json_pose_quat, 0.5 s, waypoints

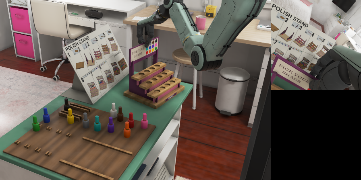R 333 -577 250, 5 -2 -100, 70 -72 5, 1, tips 20 44 149, 31 64 150, 9 66 150, -14 52 67. Base. Camera 480 900 803, -6 -87 -48, -100 6 2
{"arm": {"position": [0.333, -0.577, 0.250], "rotation": [0.019, 0.926, 0.376, 0.019], "gripper": 0.001, "thumb": [0.020, 0.044, 0.149], "index": [0.031, 0.064, 0.150], "middle": [0.009, 0.066, 0.150], "ring": [-0.014, 0.052, 0.067]}, "base": [0.000, 0.000, 0.000]}

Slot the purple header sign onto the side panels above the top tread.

{"arm": {"position": [0.333, -0.577, 0.249], "rotation": [0.018, 0.926, 0.376, 0.019], "gripper": 0.006, "thumb": [0.019, 0.042, 0.149], "index": [0.031, 0.067, 0.151], "middle": [0.009, 0.068, 0.150]}, "base": [0.000, 0.000, -0.001]}
